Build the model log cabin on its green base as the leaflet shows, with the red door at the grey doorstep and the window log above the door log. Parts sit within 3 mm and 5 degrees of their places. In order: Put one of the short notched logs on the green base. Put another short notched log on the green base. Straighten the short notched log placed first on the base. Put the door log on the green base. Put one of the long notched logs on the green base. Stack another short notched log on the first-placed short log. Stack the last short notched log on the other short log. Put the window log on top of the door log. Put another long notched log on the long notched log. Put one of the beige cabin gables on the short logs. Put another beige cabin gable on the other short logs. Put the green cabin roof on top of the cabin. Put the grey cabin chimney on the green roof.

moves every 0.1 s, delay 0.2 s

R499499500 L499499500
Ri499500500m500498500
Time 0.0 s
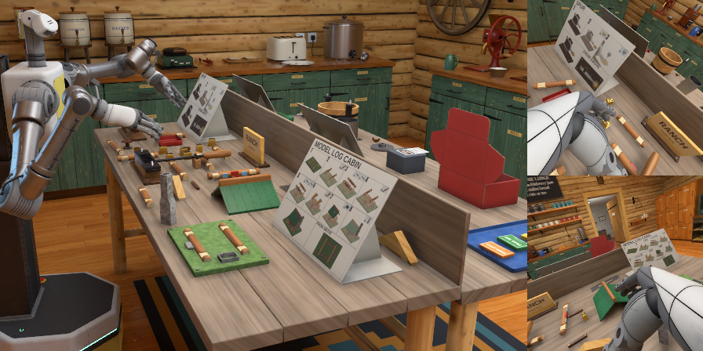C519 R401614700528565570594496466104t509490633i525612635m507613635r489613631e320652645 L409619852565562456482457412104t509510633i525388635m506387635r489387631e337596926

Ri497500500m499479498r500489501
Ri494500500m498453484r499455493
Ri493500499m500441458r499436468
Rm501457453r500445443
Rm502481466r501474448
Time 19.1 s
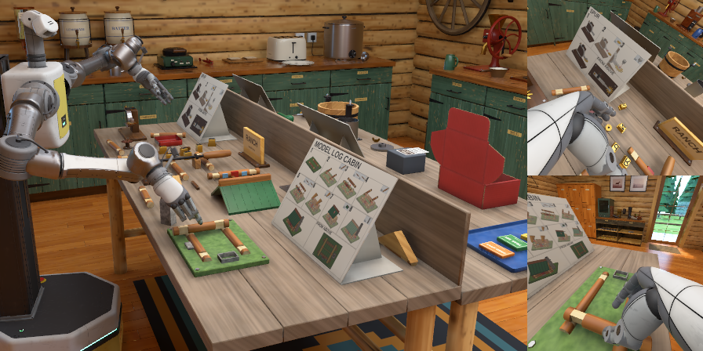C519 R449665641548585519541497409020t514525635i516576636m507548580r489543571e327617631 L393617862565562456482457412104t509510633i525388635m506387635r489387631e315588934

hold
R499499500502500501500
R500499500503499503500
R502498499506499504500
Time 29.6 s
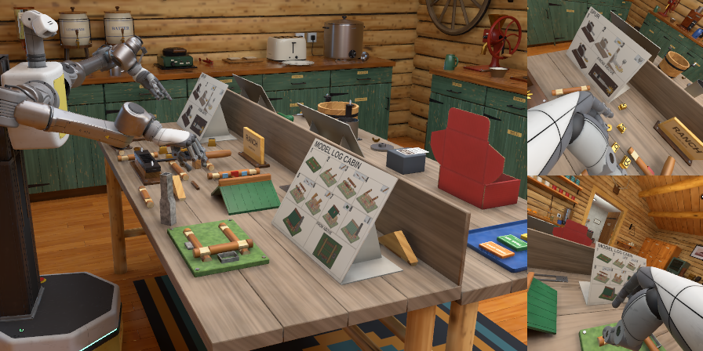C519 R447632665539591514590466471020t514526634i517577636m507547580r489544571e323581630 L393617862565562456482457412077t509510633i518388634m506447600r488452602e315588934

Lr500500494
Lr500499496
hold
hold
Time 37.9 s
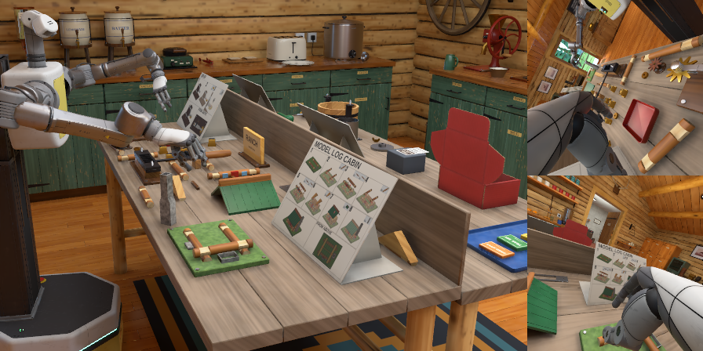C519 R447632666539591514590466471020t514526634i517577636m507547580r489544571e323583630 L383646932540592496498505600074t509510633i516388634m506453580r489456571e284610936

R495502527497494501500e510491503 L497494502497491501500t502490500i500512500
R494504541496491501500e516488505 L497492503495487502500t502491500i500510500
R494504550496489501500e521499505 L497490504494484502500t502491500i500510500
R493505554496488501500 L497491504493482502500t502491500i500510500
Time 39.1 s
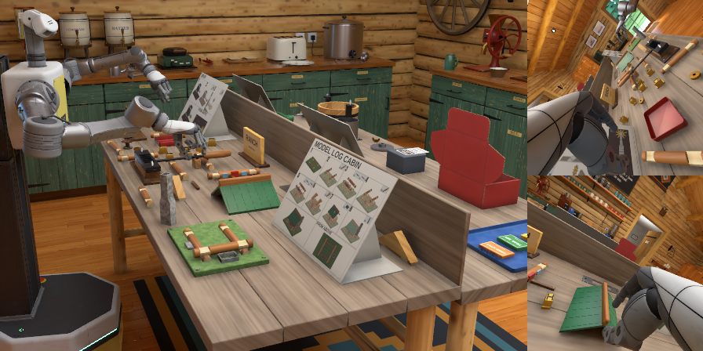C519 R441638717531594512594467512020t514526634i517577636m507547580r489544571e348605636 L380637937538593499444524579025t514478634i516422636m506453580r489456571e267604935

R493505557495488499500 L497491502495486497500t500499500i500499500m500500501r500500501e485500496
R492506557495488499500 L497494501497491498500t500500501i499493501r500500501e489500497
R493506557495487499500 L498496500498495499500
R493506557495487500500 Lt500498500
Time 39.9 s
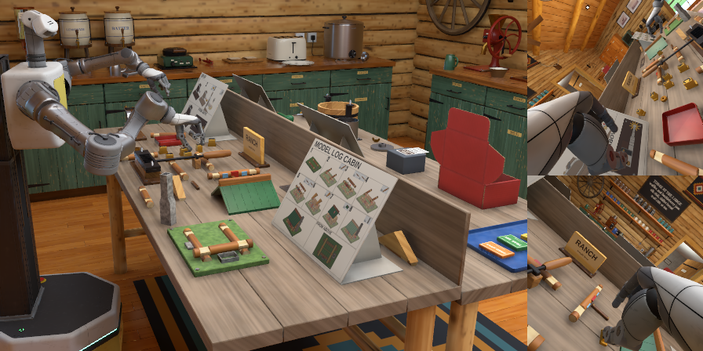C519 R436644762529595508584471547020t514526634i517577636m507547580r489544571e380624664 L379632939541591500425534557021t514475634i516424635m506453581r489456571e258604933

R492506557495487499500e526505548 L499499499
R493506557495487499500e524501549
R493506557495488499500e522499550
R492505557495488498500
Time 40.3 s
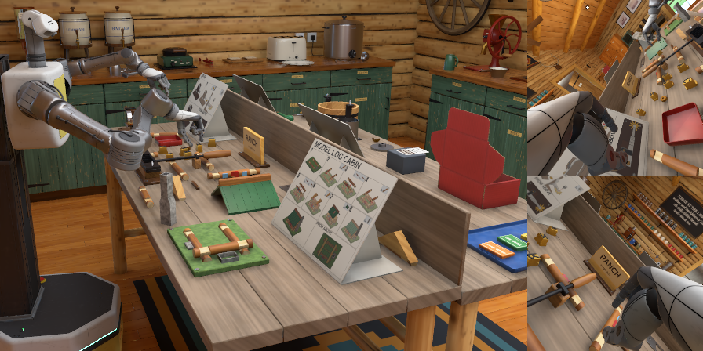C519 R433647786528596506574475563020t514526634i517577636m507547580r489544571e392626683 L379632939541591500425534558021t514475634i516424635m506453581r489456571e258604933

R492505556495488498500
R493505556495487498500
R493506556495487498500
R493506557495488498500e508490553
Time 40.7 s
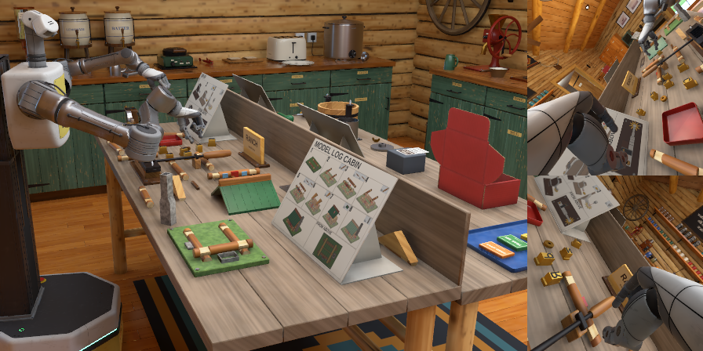C519 R430650813529596502559480578020t514526634i517577636m507547580r489544571e401625705 L379632939541591500426534558021t514475634i516424635m506453581r489456571e258604933

R492506557495488498500
R492505557495488497500
R492506556495488497500
R493505556496488497500
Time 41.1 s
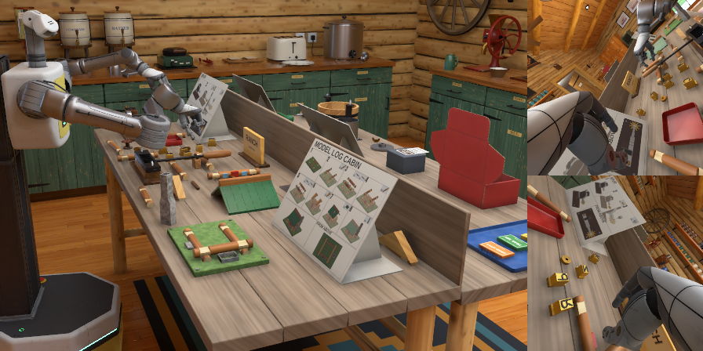C519 R427653837532595499544487589020t514526634i517577636m507547580r489544571e404621727 L379632939541591500426534558021t514475634i516424635m506453581r489456571e258604933

R493505554496488497500e493485551
R494505551497488496500e492480548
R495503541498491497500
R496502528499494498500
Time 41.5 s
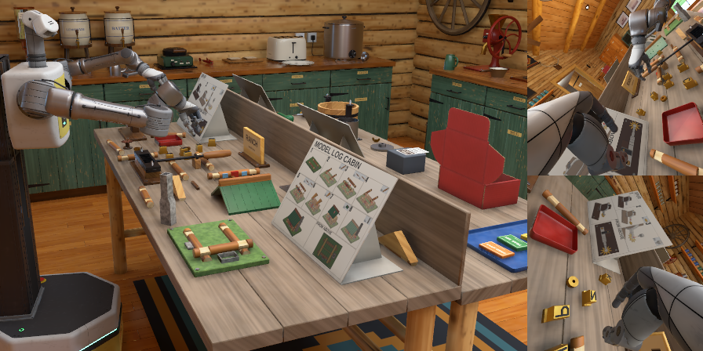C519 R425656860536593496528493596020t514526634i517577636m507547580r489544571e402616749 L379632939541591500426534558021t514475634i516424635m506453581r489456571e258604933

R498500514500496499500
R500499504501498499500 L499498498
hold
hold
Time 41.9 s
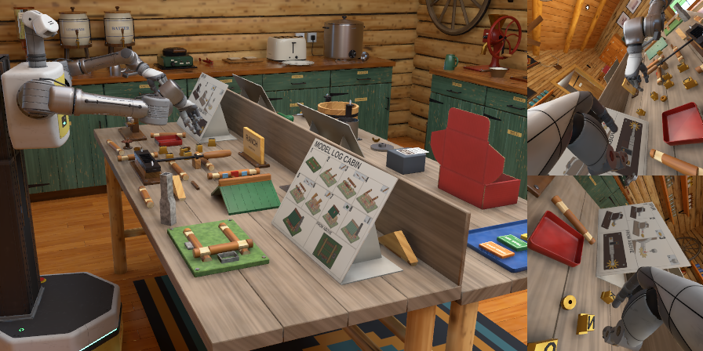C519 R423657873539592497518496598020t514526634i517577636m507547580r489544571e399612761 L379633939541591500426534558021t514475634i516424635m506453581r489456571e258604933

hold
hold
hold
R500499498
hold
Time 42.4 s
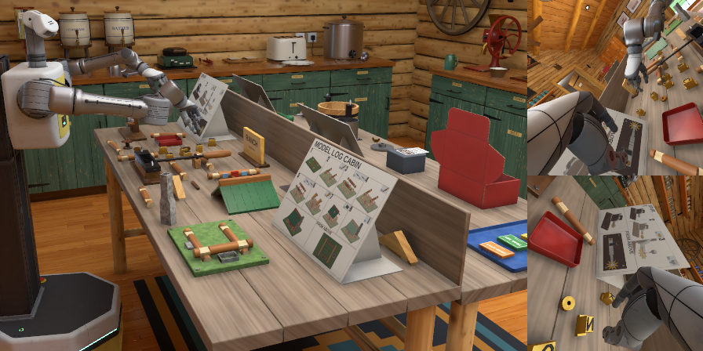C519 R423657874540592498517495598020t514526634i517577636m507547580r489544571e399612761 L379632939541591500426534558021t514475634i516424635m506453581r489456571e258604933

R500499498
hold
hold
B500502501
B498509508
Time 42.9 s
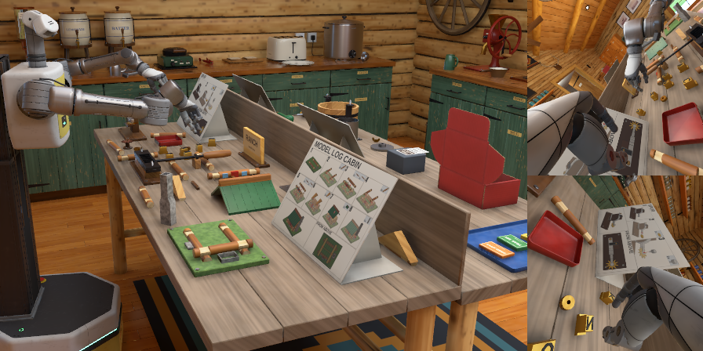C519 R424657873540592498517495598020t514526634i517577636m507547580r489544571e399612761 L379632939541591500426534558021t514475634i516424635m506453581r489456571e258604933

B494521520
B490534532
B488544540
B486550545
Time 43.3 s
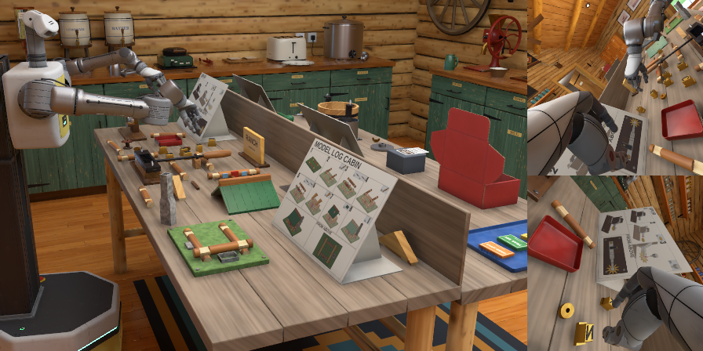C519 R420657879539592499515495599020t514526634i517577636m507547580r489544571e398612768 L374632944541591501424533556021t514475634i516423635m506453581r489456571e252604936

B486549545
B487544541
B490536534
L501497495501500500500 B494524523
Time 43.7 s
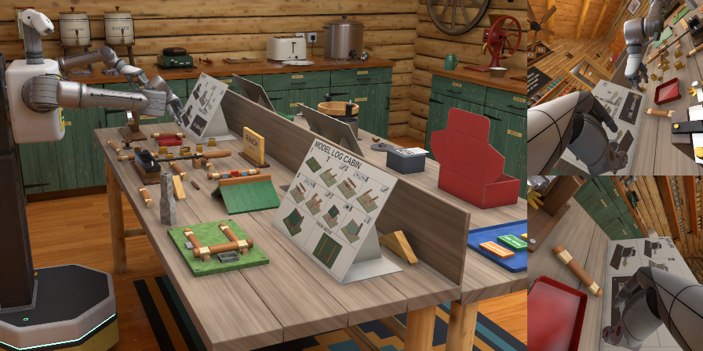C519 R397658915540592503503496600020t514526634i517577636m507547580r489544571e390612800 L343633974541591505418534546021t514475634i516423635m506453581r489456571e224604949

hold
hold
hold
hold
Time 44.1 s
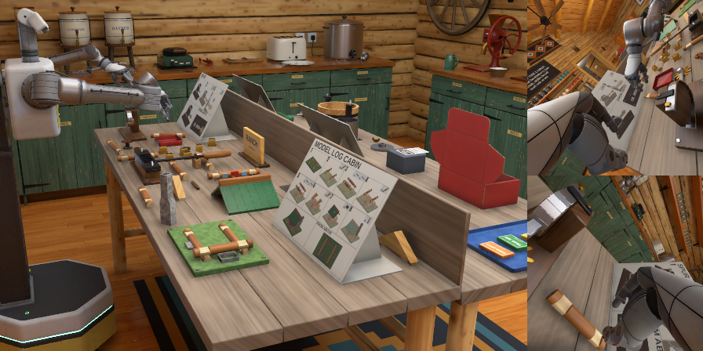C519 R382657933540592506496496600020t514526634i517577636m507547580r489544571e384612817 L325633987541591508415534540021t514475634i516423635m506453581r489456571e208604954

hold
hold
hold
hold
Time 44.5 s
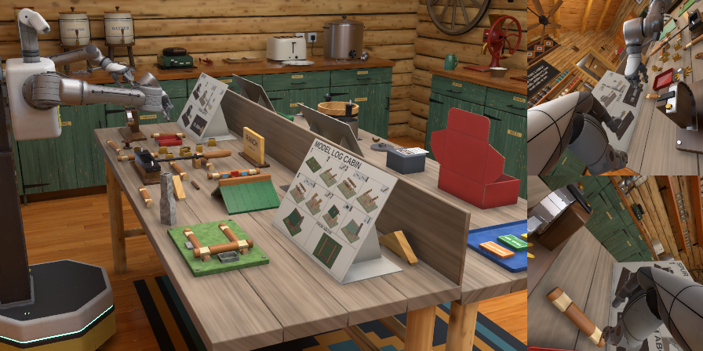C519 R383657932539592506496495600020t514526634i517577636m507547580r489544571e384612817 L326632986540591509415534540021t514475634i516423635m506453581r489456571e208604954

hold
hold
R499500499
R499505499
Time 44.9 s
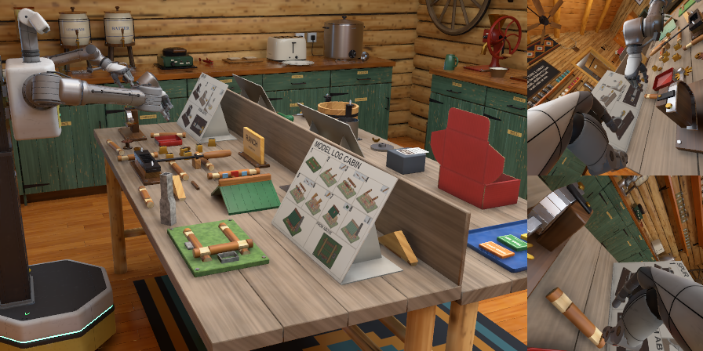C519 R383657932539592506496495600020t514526634i517577636m507547580r489544571e384612817 L326632986540591509415534541021t514475634i516423635m506453581r489456571e208604954

R498512500
R497521500
R497528501
R498525500
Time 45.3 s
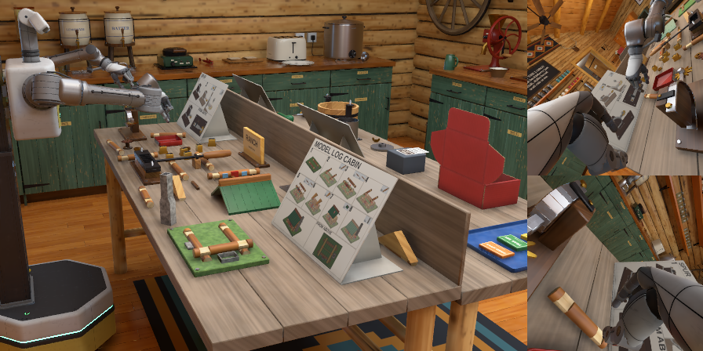C519 R383659932539592506496495600020t514526634i517577636m507547580r489544571e383614817 L326633986540591509415534540021t514475634i516423635m506453581r489456571e208604954

R499518499
R499508498
hold
hold
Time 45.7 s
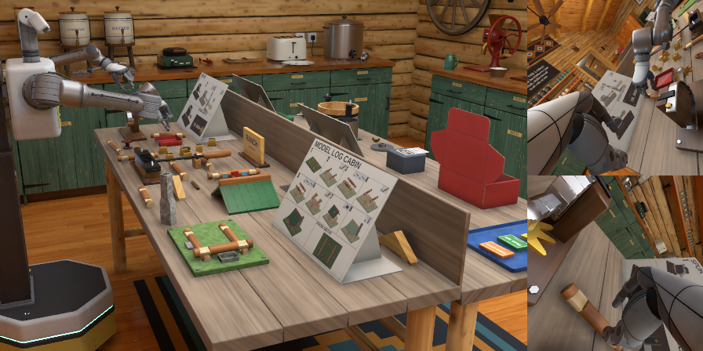C519 R382670933539592506496495600020t514526634i517577636m507547580r489544571e381620817 L326633986540591509415534540021t514475634i516423635m506453581r489456571e208604954

R500499499
R500500499
R499503499
R499507498
R500512498
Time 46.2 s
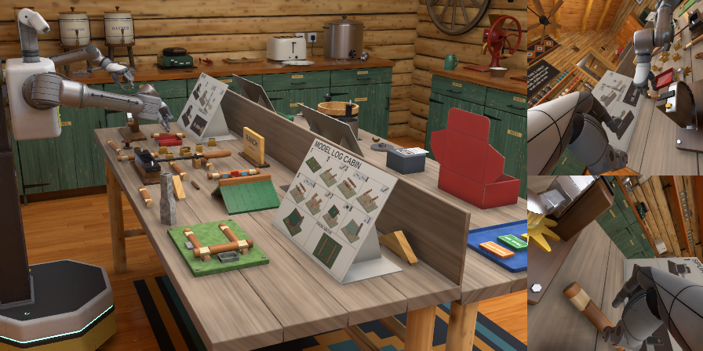C519 R382671933539592506496495600020t514526634i517577636m507547580r489544571e381621817 L326632986540591509415534540021t514475634i516423635m506453581r489456571e208604954

R500514498501499499500t500501500i499497500
R499513498t501504500i500494500
R499510498
R499505498500500500500t501504500i500493499
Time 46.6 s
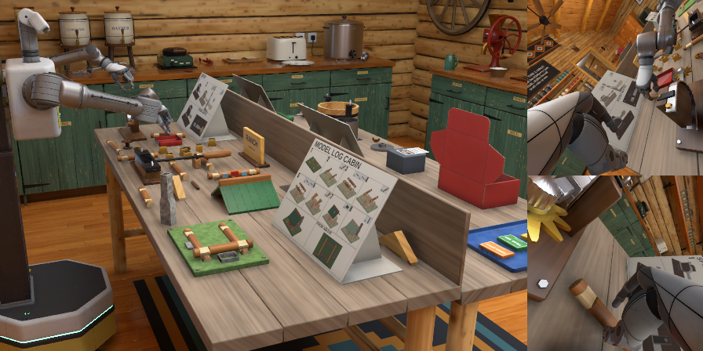C519 R383675932540592506495495600019t515526634i517576636m507547580r489544571e380624817 L326632986540591509415534540021t514475634i516423635m506453581r489456571e208604954

Rt500504500i500493499
Ri500494500
R500499499t500502499i500497499
Rt500508497i501492497m500500498r500500498
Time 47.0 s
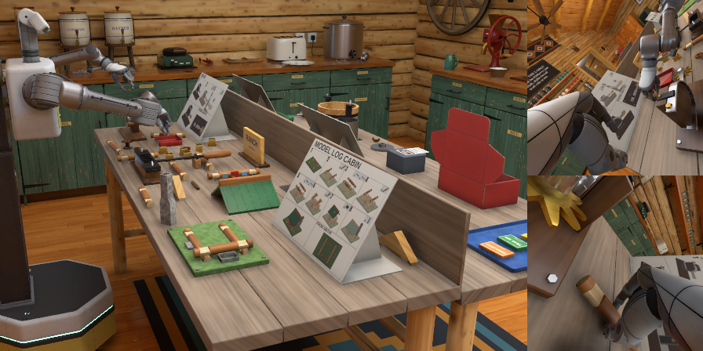C519 R382678932540592507495495600012t515530634i516569635m507547580r489544571e379626816 L326632986540591509415534541021t514475634i516423635m506453581r489456571e208604954

Rt501515496i502486495m500500496r500500497
R499497499t501517495i502485495r500500497
R499490499t501517496m500500497r500500497
R500481498t501516495m500500497r500500497e504486502
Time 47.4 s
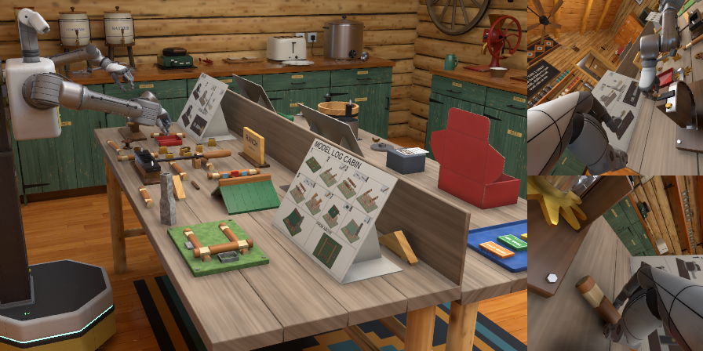C519 R383679932540592507495495600011t515530634i517568635m507547579r489544570e379626816 L326633986540591509415534540021t514475634i516423635m506453581r489456571e208604954

R501468494500502500500t501516495m500500497r500500497
R502458487500503500500t501516495m500500497r500500497
R505457474500507500500t501516496i503485495m500500497r500501497
R510463461500511500500t501516496m500500497r500501497
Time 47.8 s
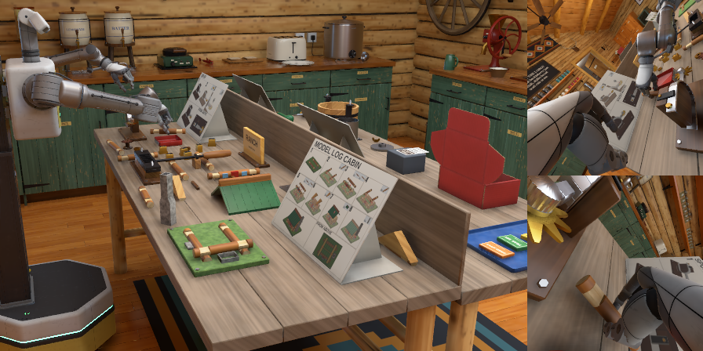C519 R383672931540592507496495600009t515531634i517567635m507547575r489544565e381622816 L326632986540591509415534541021t514475634i516423635m506453581r489456571e208604954

R513475451499514500500t501516496m500500497e519492470
R514485445499515500500t501516495m500500497r500501498e518495467
R514491443499516500500t501516495m500501497e516499465
R514492443499516500500t501516495r499501499e514500465
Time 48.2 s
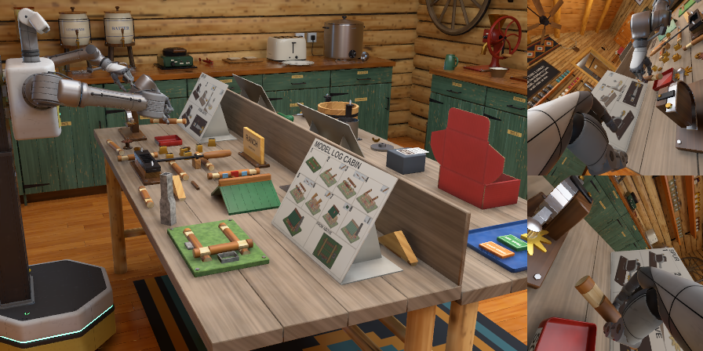C519 R386657918540591502509494599009t515532634i518568635m507547571r489545562e389616806 L326632986541591509415534541021t514475634i516423635m506453581r489456571e208604954

R514492444498516501500t501516496m500501499r499501499
R514492444498516501500t501516496
R514492443499517500500t501516495
R515492442499517500500t501516495e507498466
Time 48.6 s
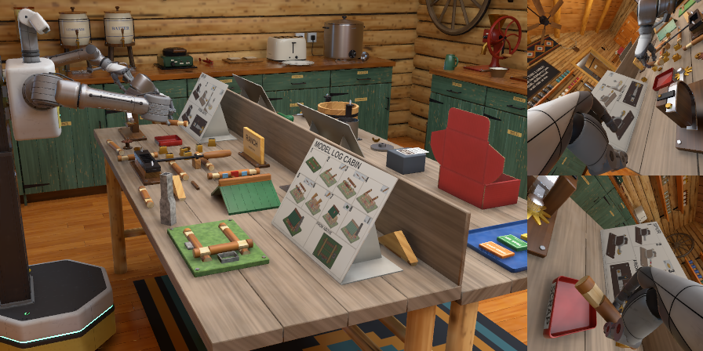C519 R392654895539592493530494595010t515532634i518568635m507548568r489546560e395616790 L326632986541591509415534541021t514475634i516423635m506453581r489456571e208605954

R515492443498516500500t501516495e506497466
R515493443498516500500t501516495e505497464
R514493443499516500500t501516495e503498464
R514492443499517500500t501516495e502496463
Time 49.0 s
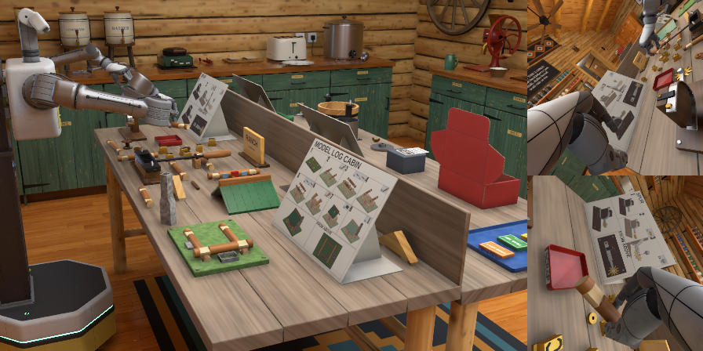C519 R398651872536592484551494586010t515532634i518568635m507548568r488546560e399616775 L326632986541591509415534541021t514475634i516423635m506453581r489456571e209604954

R514492443498517500500t501516495
R515492443498517500500t501516495
R515493442499516501500t501516495
R515492442499516501500t502516495
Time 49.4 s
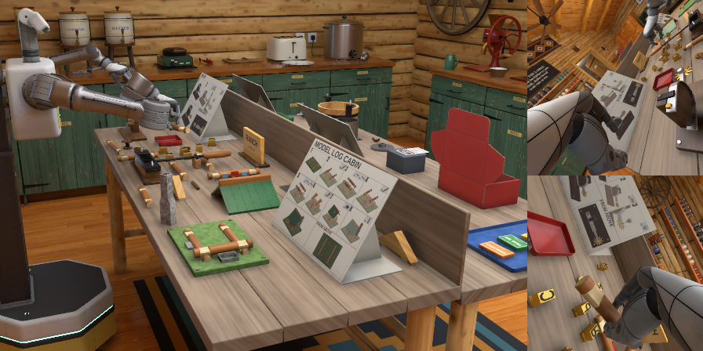C519 R404648849532592476569495572010t515532634i518568635m507548568r488546560e399615759 L326632986541591509415534541021t514475634i516423635m506453581r489456571e209604954

R515492442499516500500t502516495e495480457
R515492443499516500500t502516495e494471456
R515492443499517500500t502516495i501485495e491475458
R515492443499517501500
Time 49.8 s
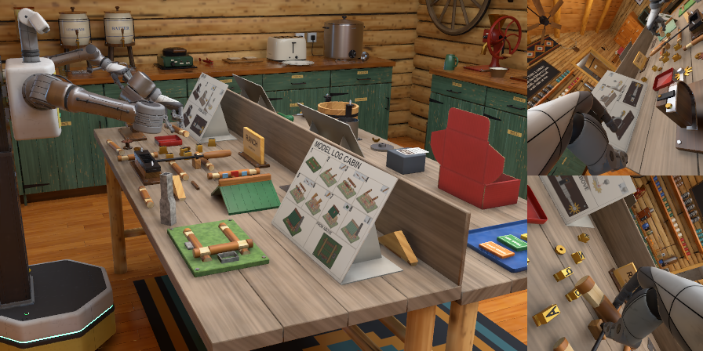C519 R410645825525592470583495556010t516532634i518568635m507548568r488546560e397612741 L326632986541591509415534541021t514475634i516423635m506453581r489456571e209605954

R515492443499516501500
R515492442499516500500
R515492442499516500500
R514492443499516500500e478482463
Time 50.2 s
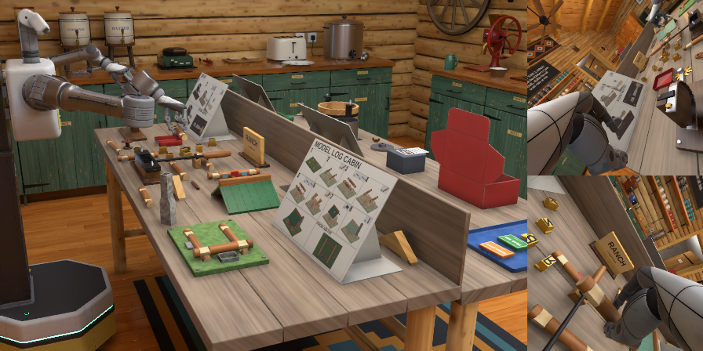C519 R416642802517592465593496535010t515532634i517568635m507548568r488546560e392604722 L326632986541591509415534540021t514475634i516423635m506453581r489456571e209605954

R514492443499516500500
R515492443499516500500
R515494443500516500500t502516495
R515491443500516500500t502516495
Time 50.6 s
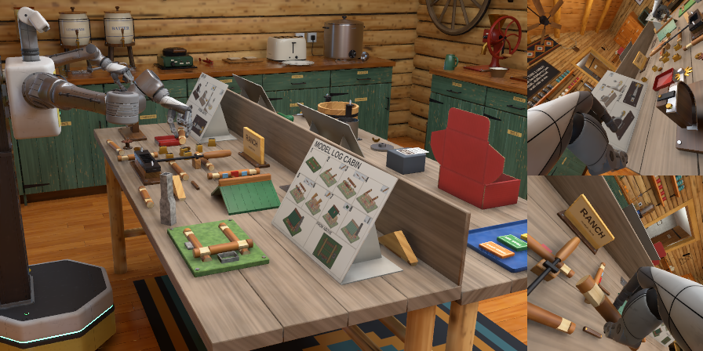C519 R422639779508592461599497513010t515532634i517568635m507548568r488546560e383597706 L326632986540591509415534541021t514475634i516423635m506453581r489456571e209603954

R514492443499516500500t502516495
R515491443499515500500t502516495
R515492443500515500500t502516495
R514492443500515500500t502516495
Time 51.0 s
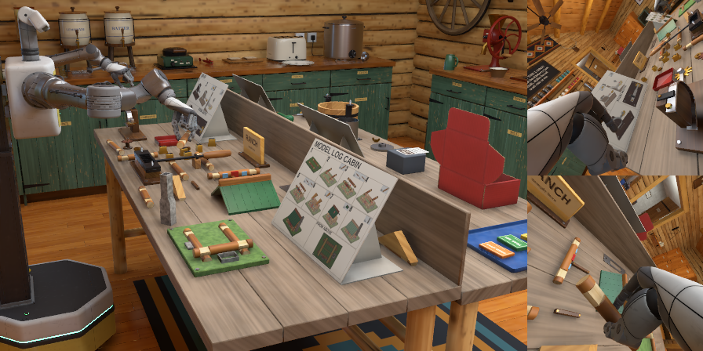C519 R428636756499592460600497491010t515532634i517568635m507548568r488546560e372590694 L326632986541591509415534541021t514475634i516423635m506453581r489456571e209604954

R514492443500516499500t502516496
R514492443499516499500t502516496
R515492444499515499500t502516495
R514492443499515500500t502516495
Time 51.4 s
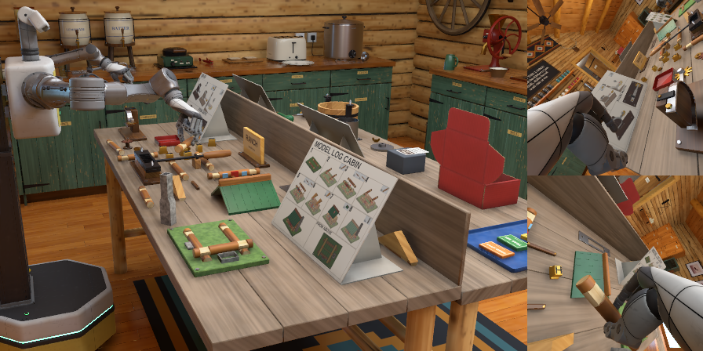C519 R434633732490592462595498469010t515532634i517568635m507548568r488546560e362582686 L326632986541591509415534541021t514475634i516423635m506453581r489456571e209604954

R515491443500516500500t502516495
R514492443500516500500t501516495
R514492443499515499500t501516495
R514492443499515499500t501516495
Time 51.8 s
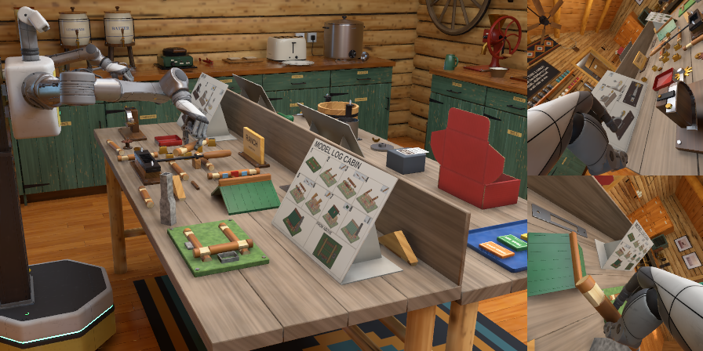C519 R440630709481592465586498449010t515532634i517568635m507548568r488546560e357579684 L326632986540591509415534541021t514475634i516423635m506453581r489456571e209604954

R515494443499515499500t501516495
R515496443499515500500t501516495e511507507
R515501443499515500500t501516495
R514506445499515499500t501516495
